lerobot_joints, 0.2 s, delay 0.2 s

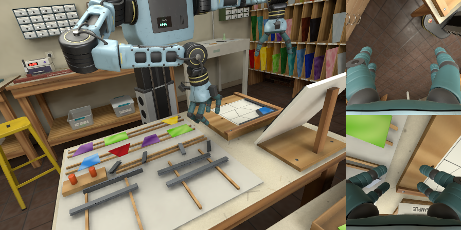R joints 57 47 -82 110 64 -73 -37, 418 -128 905, 5 15 -99, -17 97 14, 53, tips 19 -35 117, 19 35 118, -19 34 117, -19 -35 118. L joints 90 81 -95 120 -92 86 -111, 396 336 1040, 0 0 -100, -86 -51 0, 112, tips 19 66 131, 19 -66 131, -19 -66 131, -19 66 131. Torso joints 797. Base. Camera 818 -554 1211, -74 52 -43, 62 77 -13
{"right_j1.pos": 56.7, "right_j2.pos": 47.1, "right_j3.pos": -81.5, "right_j4.pos": 110.1, "right_j5.pos": 64.5, "right_j6.pos": -73.3, "right_j7.pos": -36.9, "right_grip.pos": 48, "right_thumb_x.pos": 18.6, "right_thumb_y.pos": -34.6, "right_thumb_z.pos": 117.4, "right_index_x.pos": 18.6, "right_index_y.pos": 34.9, "right_index_z.pos": 117.6, "right_middle_x.pos": -18.6, "right_middle_y.pos": 34.3, "right_middle_z.pos": 117.3, "right_ring_x.pos": -18.6, "right_ring_y.pos": -34.6, "right_ring_z.pos": 117.7, "left_j1.pos": 90.4, "left_j2.pos": 81.4, "left_j3.pos": -94.9, "left_j4.pos": 119.9, "left_j5.pos": -92.1, "left_j6.pos": 86.1, "left_j7.pos": -111.0, "left_grip.pos": 100, "left_thumb_x.pos": 18.6, "left_thumb_y.pos": 66.1, "left_thumb_z.pos": 131.0, "left_index_x.pos": 18.6, "left_index_y.pos": -66.1, "left_index_z.pos": 131.0, "left_middle_x.pos": -18.6, "left_middle_y.pos": -66.1, "left_middle_z.pos": 131.0, "left_ring_x.pos": -18.6, "left_ring_y.pos": 66.1, "left_ring_z.pos": 131.0, "t1.pos": 797.2, "forward.pos": 0.0, "left.pos": 0.0, "turn_left.pos": 0.0}

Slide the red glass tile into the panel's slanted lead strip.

{"right_j1.pos": 55.0, "right_j2.pos": 74.3, "right_j3.pos": -84.4, "right_j4.pos": 121.3, "right_j5.pos": 70.0, "right_j6.pos": -67.8, "right_j7.pos": -84.7, "right_grip.pos": 48, "right_thumb_x.pos": 18.6, "right_thumb_y.pos": -35.0, "right_thumb_z.pos": 117.8, "right_index_x.pos": 18.6, "right_index_y.pos": 34.7, "right_index_z.pos": 117.8, "right_middle_x.pos": -18.6, "right_middle_y.pos": 34.9, "right_middle_z.pos": 117.8, "right_ring_x.pos": -18.6, "right_ring_y.pos": -35.0, "right_ring_z.pos": 117.8, "left_j1.pos": 90.4, "left_j2.pos": 81.3, "left_j3.pos": -94.9, "left_j4.pos": 119.8, "left_j5.pos": -92.2, "left_j6.pos": 86.1, "left_j7.pos": -111.0, "left_grip.pos": 100, "left_thumb_x.pos": 18.6, "left_thumb_y.pos": 66.1, "left_thumb_z.pos": 131.0, "left_index_x.pos": 18.6, "left_index_y.pos": -66.1, "left_index_z.pos": 131.0, "left_middle_x.pos": -18.6, "left_middle_y.pos": -66.1, "left_middle_z.pos": 131.0, "left_ring_x.pos": -18.6, "left_ring_y.pos": 66.1, "left_ring_z.pos": 131.0, "t1.pos": 797.4, "forward.pos": 0.0, "left.pos": 0.0, "turn_left.pos": 0.0}
